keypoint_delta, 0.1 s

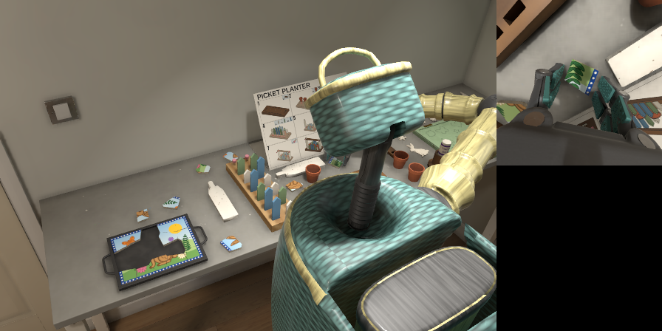R 345 1030 1319, 0 100 0, -89 0 45, 62. Base. Camera 1057, 0 63 78, 100 1 0

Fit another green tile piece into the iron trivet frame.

R500506499501499500501499500 B500500500
